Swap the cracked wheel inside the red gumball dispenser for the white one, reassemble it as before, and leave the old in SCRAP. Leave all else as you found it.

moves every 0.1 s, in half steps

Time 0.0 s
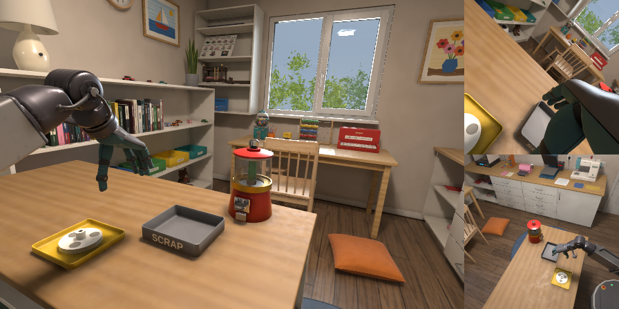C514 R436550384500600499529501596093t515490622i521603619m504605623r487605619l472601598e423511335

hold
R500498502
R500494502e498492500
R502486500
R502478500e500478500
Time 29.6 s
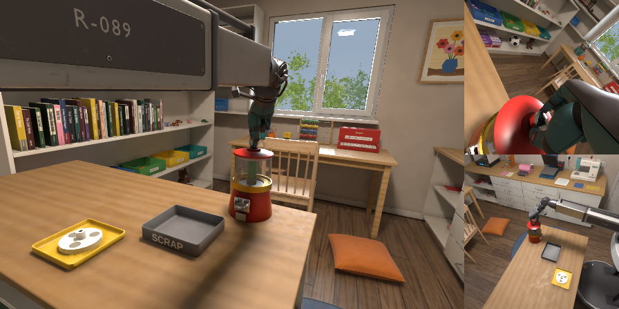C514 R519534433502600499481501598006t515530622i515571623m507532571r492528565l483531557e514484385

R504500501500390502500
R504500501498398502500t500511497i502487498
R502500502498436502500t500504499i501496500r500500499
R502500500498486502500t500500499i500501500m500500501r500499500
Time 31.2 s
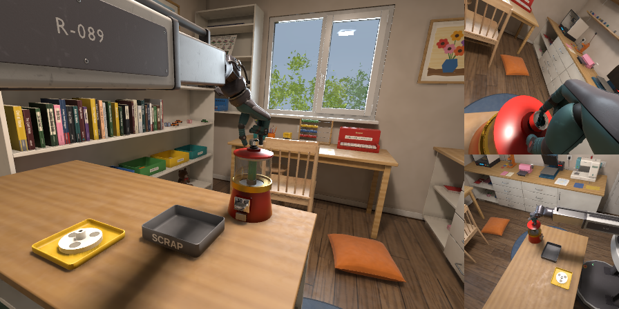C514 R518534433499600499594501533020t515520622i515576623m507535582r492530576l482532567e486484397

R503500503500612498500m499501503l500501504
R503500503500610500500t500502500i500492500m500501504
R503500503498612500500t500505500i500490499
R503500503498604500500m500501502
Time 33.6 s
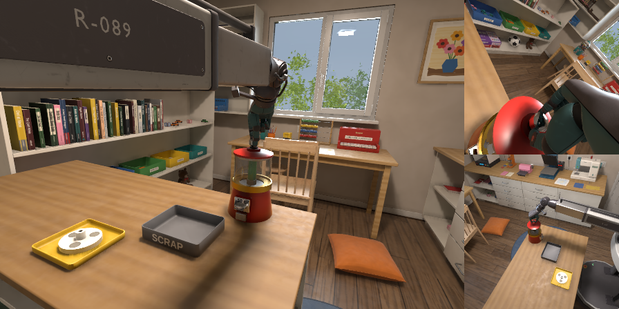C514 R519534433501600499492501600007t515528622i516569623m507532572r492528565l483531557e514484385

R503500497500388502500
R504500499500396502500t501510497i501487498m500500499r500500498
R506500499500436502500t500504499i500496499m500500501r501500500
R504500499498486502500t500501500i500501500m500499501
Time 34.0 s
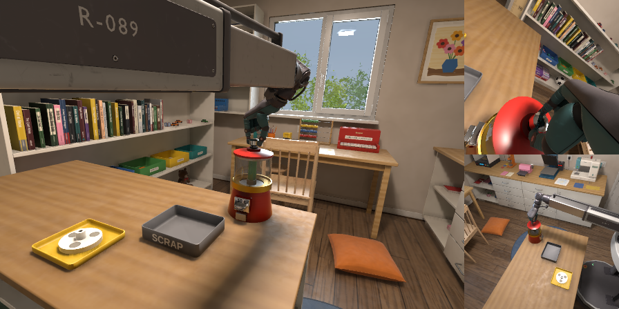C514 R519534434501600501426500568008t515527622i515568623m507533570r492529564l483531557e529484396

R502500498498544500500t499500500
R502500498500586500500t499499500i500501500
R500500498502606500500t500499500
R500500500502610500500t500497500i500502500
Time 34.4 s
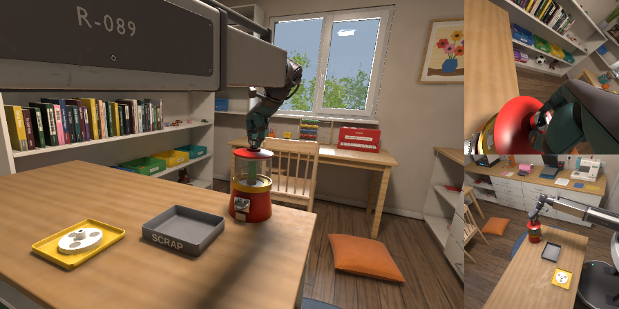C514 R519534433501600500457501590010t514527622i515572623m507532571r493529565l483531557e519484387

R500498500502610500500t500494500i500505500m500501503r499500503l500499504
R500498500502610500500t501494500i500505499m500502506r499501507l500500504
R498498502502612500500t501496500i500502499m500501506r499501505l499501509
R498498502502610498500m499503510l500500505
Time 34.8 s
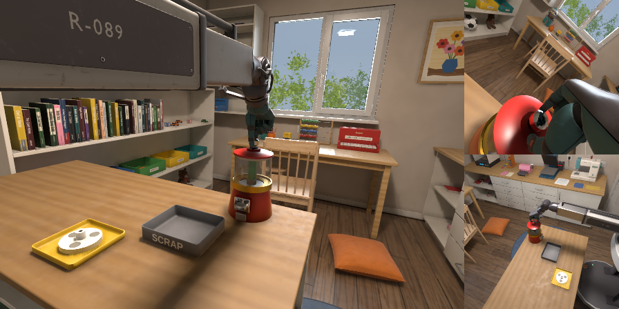C514 R519535433499600499534501594018t514521622i515576623m507533575r492529570l483531560e500484384

R499498504500610498500i499499500m499503508r499502507l499501505
R501498504500610498500m499503507l500501502
R501498504500612498500r500501504l500501502
R501500504500610498500i500499500r500500502l500501505
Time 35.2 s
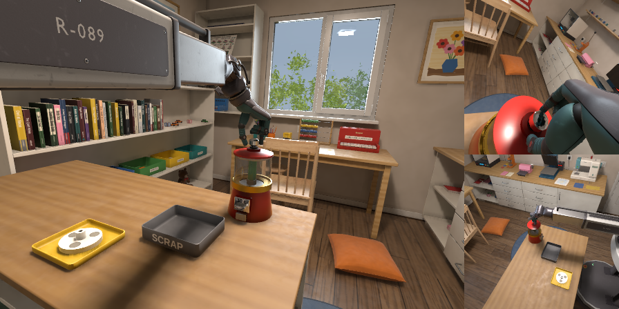C514 R518534433499600500595501532021t515520622i515576623m506536585r491531577l482532566e486484397

R503500503500610498500m500500502r500500501
R503500503498612500500t500501500
R503500503498610500500t500505500i500496500m500500501
R503498503498602500500t500508500i500493500
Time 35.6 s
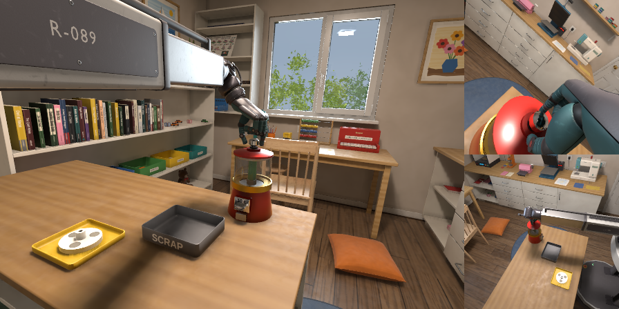C514 R518534434499600501589501455019t515521622i515575623m506536587r491531578l482532570e486484419

R502498502498566500500t500504500i500491500
Rt500503500i500502500
R500500500498506500500t500503500
hold
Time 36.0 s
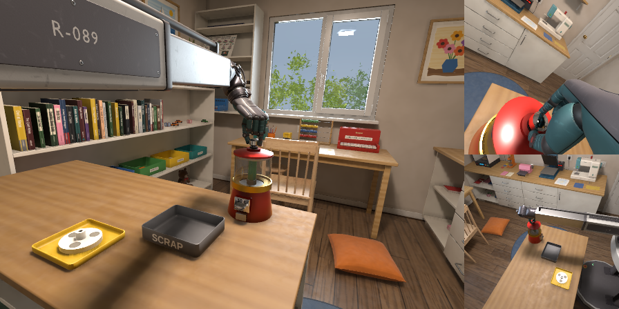C514 R518534434500600500572500431013t515527622i515573623m506536587r491531578l482532570e489484426

Rt500504499i501489499m500500499r500500499l501500500
Rt501509497i502482497m500498496r500499496l501499497
R504500499500496500500t501513495i502479496m500498496l502499496
R502500502500486500500t501514495m500498496r500499496
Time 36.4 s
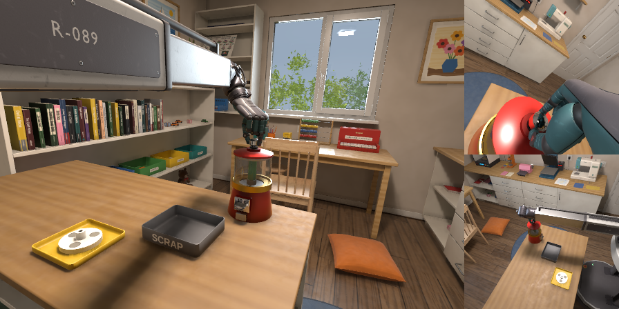C514 R519534434500600500572500431009t515528622i515569623m506535585r491531577l482532569e489484426

R502500502500450500500i503483497m500498496r500499496l502500496
R500500500500414500500m500498496r500499496l501499496
R500500498500394500500t503514496m500499496r500499496l501499496
R500500498500390500500i502483497m501499496r500499496l501499496
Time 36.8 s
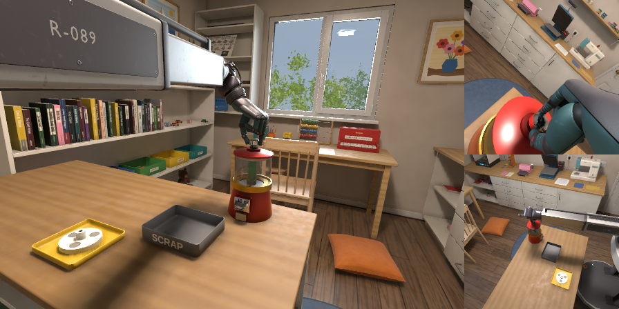C514 R519534434499600499597501477008t515528621i516569623m506533579r492529572l483531563e485484413

R502500500500392498500m501499496r500499496l501500496
R500500500502392500500m500499496r500499496
R500500498502390500500t501514496m500499496r500499496l500500498
R500500498502390500500m500499496r500500496l500501498
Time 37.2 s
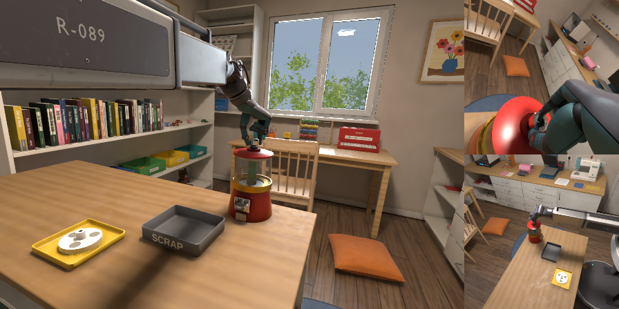C514 R519534433500600498584501554007t516528622i515568623m507532575r492528568l484530558e489484393

R502500498502392500500
R501500496500392502500t500515495m500500497r500500497
R501500496500392502500
R503500497500390502500
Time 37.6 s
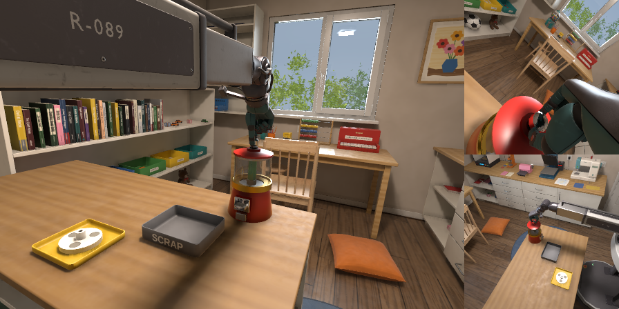C514 R519534433501600499521501598007t515528621i515569623m507532571r492528565l483531556e505484383

R503500497500390502500m500501499r500501498
R503500497500388502500t501513496
R503500497498390502500
R504500499498398502500t501511497i502487498
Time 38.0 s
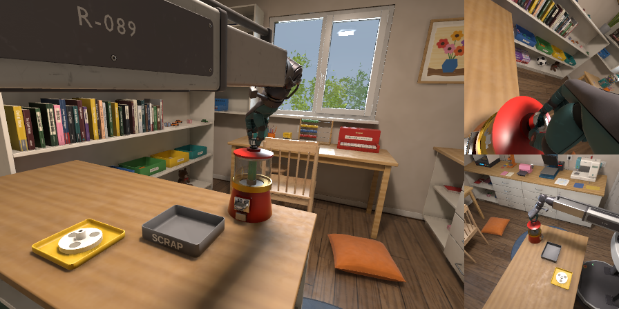C514 R519534434502600501454500589007t515528621i515569623m507532570r492529564l483531556e523484391

R503500497499436504500t500504499i500496500r500500499
R503500497498486502500t499500500i500501500r500499500
R501500496498544502500t499499500
R502500498498586502500i501500500
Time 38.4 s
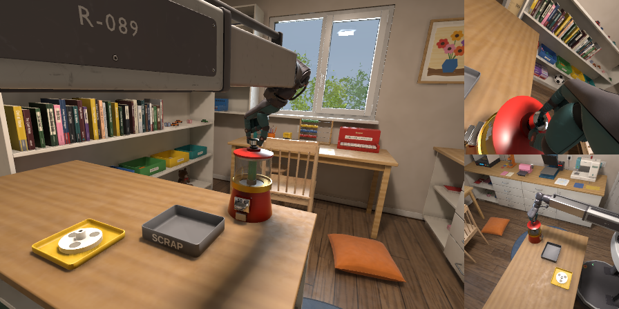C514 R519534433501600501433500575010t515527622i515571623m507533570r492528565l483531556e527484393

R500500498500606502500t500498500
R500500500500610502500t501497500i500501500r500501500
R500500500500610500500t500494500i499505500m500500503r500500503l500499504
R498498500500612500500m500499507r499501506l499500505
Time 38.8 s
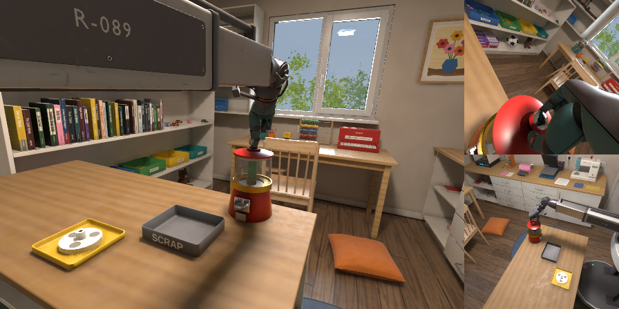C514 R519534433500600499505501600014t515524622i515574623m507533571r492528566l483531557e510484383

R498498500502612500500i500502499m500500509r499500506l499501509
R498500502502612500500i500499500m499503510r499502508l500501508
R499500504502610498500m499503507l500500504
R499498506500612498500m499501505r500502505l500501502
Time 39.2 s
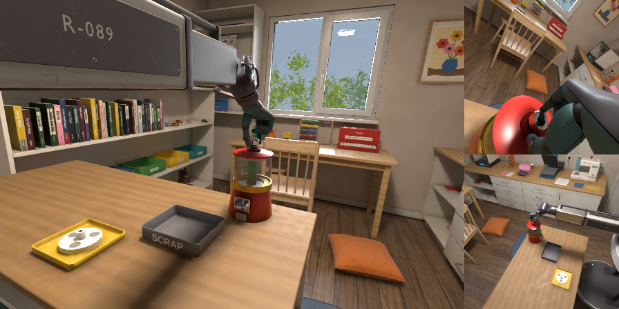C514 R519534433499600500575501567019t515521622i515576623m506534582r491530575l482531566e492484389

R501498504500612500500m500501503r500501502l500501502
R503500503500612500500m500501503l500501505
R503500503498612498500
R503500503498612498500t500501500i500492499m500501502
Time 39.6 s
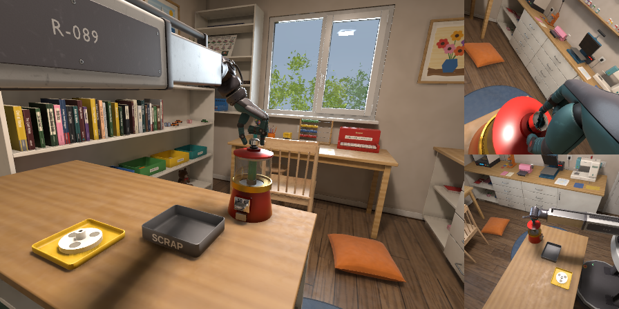C514 R519534434499600500600501493019t515521622i515575623m506535586r491531578l482532570e484484407

R503500503498612500500t500504500i500490499m500501501
R502500502498606500500
R502500502498568500500t500504500i500501500
Rt500503500
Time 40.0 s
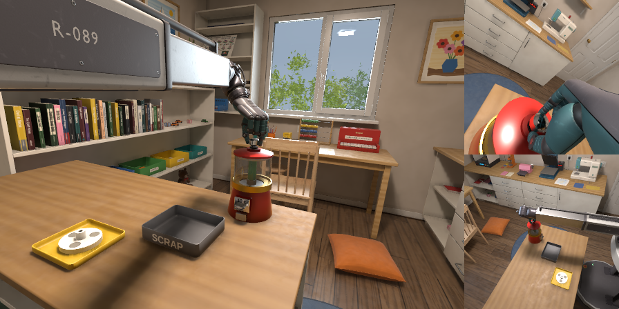C514 R519534434500600500574500433013t515524622i515570623m506536587r491531578l482532570e489484426

Rt500503500
R500498500498498500500t500503500i500501500
Rt500504500
R502500500500490500500t500503500i501497500
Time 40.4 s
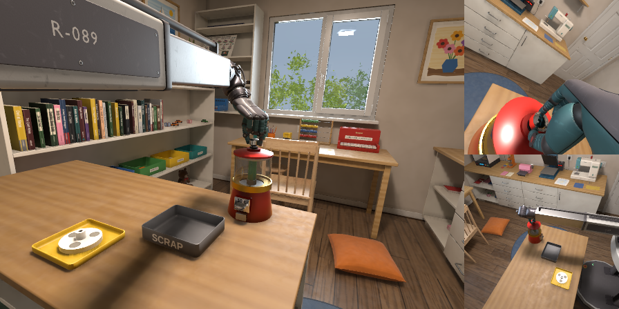C514 R519534434500600500573500432012t515527622i515572623m506536587r491531578l482532570e489484426

R502500500500454500500t500508498i501490499m500499496r500499497l501500498
R500500498500416500500t501513495i502485497m500498496r500499496l501499496
R499500496500394500500t501514495m500498496r500499496l502499496
R499498496500390500500t500515495i502485497m500498496r500499496l502499496
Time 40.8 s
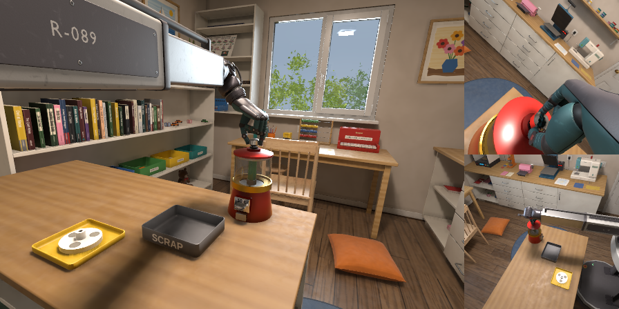C514 R519534434499600499597501477008t517528621i515570623m506535583r491530575l483531566e485484413

R501498496500390498500t499514496m500498496r500499496l501499496
R501498496502388498500m500499496r500499496l501499496
R503498495502390500500m500499496r500499496l501499496
R503498495502390500500t498513496i502484497m500499496r500499496
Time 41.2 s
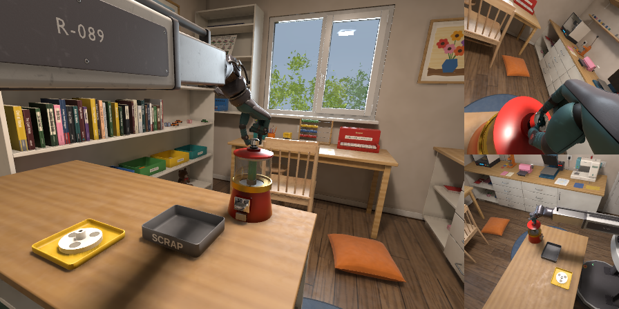C514 R518534434500600498585501553007t517529621i515570623m507533578r492529571l484530561e489484393

R505498497502390500500m500499496r500499496l500500498
R505500497502390502500m500499496r500499496
R505500497500390502500m500499496r500499496l500501499
R505500497500390500500
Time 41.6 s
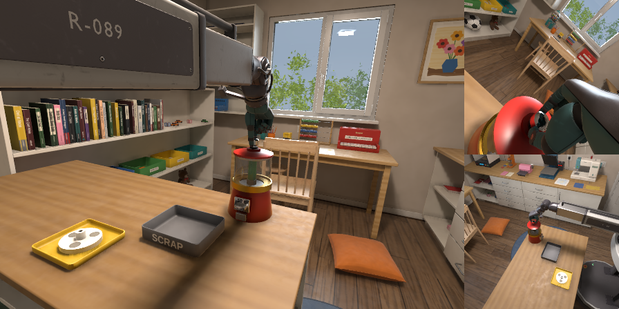C514 R518534433501600499522501598007t517529621i515571623m507532574r492528568l483530559e505484384

R508498498500390502500m500500497r500500497l500501499
R508500500500388502500
R506500501500390502500
R506498501500396502500t499509497i502487498
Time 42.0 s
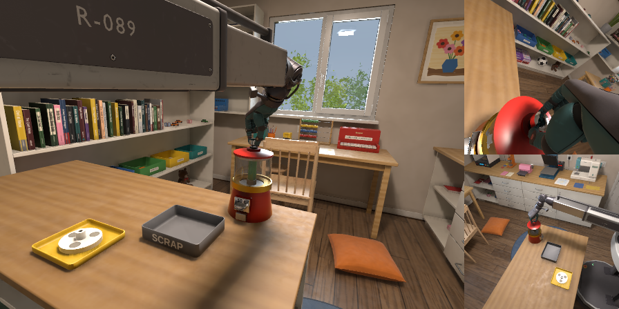C514 R519534433502600500445501584007t516529621i515570623m507532571r492528566l483531557e523484391

R506498501500436502500t500503499i501496499r500500499
R504500501498486502500t500499500i500501500m500500501r500500501
R502500500498544502500
R500500500500586502500t499499500i499500500
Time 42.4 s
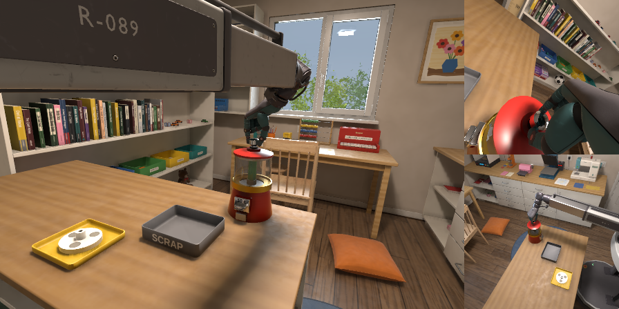C514 R519534433501600500434500575009t517528622i516573623m507532571r492528567l483531557e527484394

R498498498500606500500t500499500i499500500
R498498498500612500500t500497500i500502500r500500499
R500498500502610500500t500496500i500503500
R498500502502610500500t500497500
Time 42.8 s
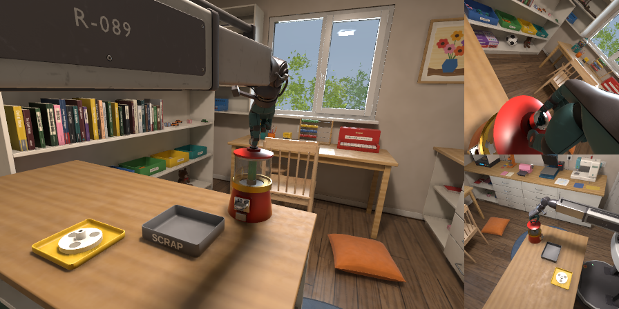C514 R519534433500600499495501600012t517526621i515574623m507532572r492528567l483531557e510484383

R498498502502610498500t500497500m500500503r500500502l500500502
R498498502502610498500t499496500m500500506r500502505l500499505
R499498504502610498500i500499500m500502507r500501506l499500509
R501500504500610498500m500502506r500501503l499500506
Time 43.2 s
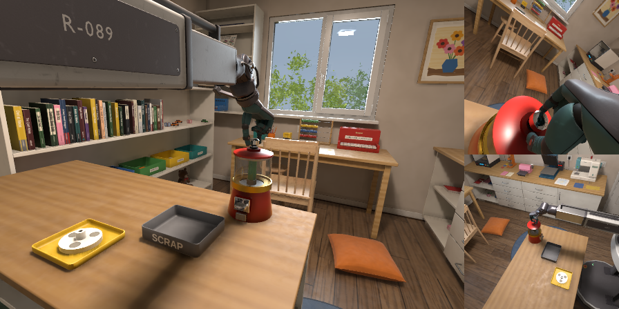C514 R519534433499600500575501566017t516522622i515576623m507532577r492529571l483530562e492484389

R501500504500610498500m500501504r499501503
R501498504500612498500m500501503r499501503l500501502
R503498503500610500500m500501503l500501502
R503500503498612500500t499501500i500498500m499503506r500502504l500502506
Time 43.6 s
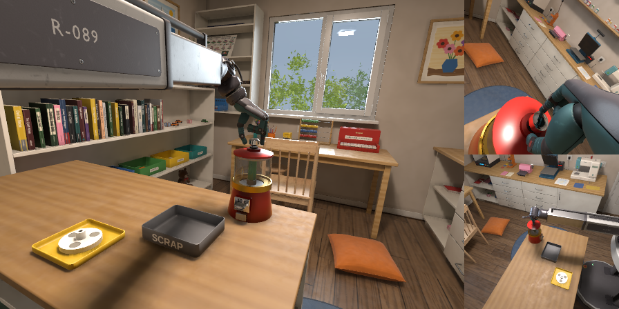C514 R519534434499600501600501493019t516521622i515575623m507534581r491530575l482531566e484484407

R503500503498612500500t499504500i500495500l500501505
R503500503498604500500i500495500r500501502
R502498502496566501500i500495500
R502498500496526501500t500503501i500494500
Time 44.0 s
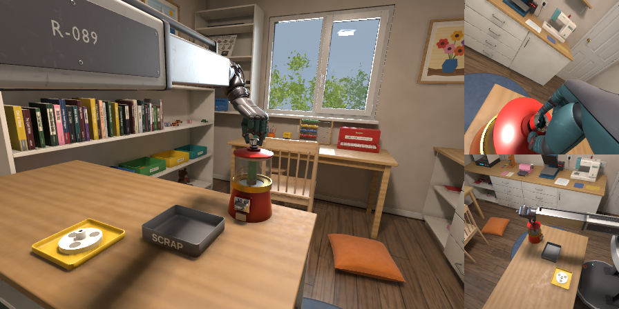C514 R519534434500600500574500432014t515524621i515571623m506536586r491532578l482532570e489484426

Rt500503501i500499500
R500500500t500504500
Rt500503499i500494499
R500502502500496500500t501508497i501487498m500499498r500499497l501500498
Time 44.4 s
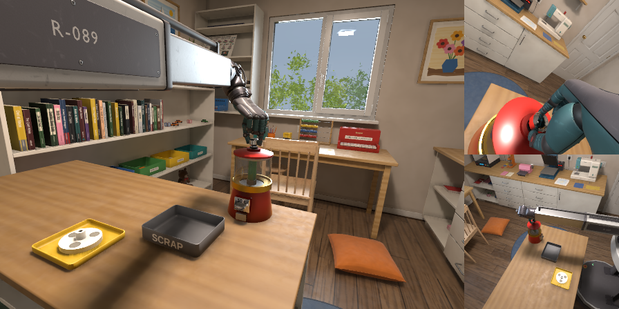C514 R519534434500600500572500431011t515526622i515570623m506536586r491532578l482532570e490484427

R500502500500488500500t501512496i502481497m501498496r500499496l502499496
R498500500500452500500t501514495i503481496r500499496
R498500500500414500500t501514496m500498496r500499496l502499496
R498500498500394500500t500513496m500498496r500499496l502499496
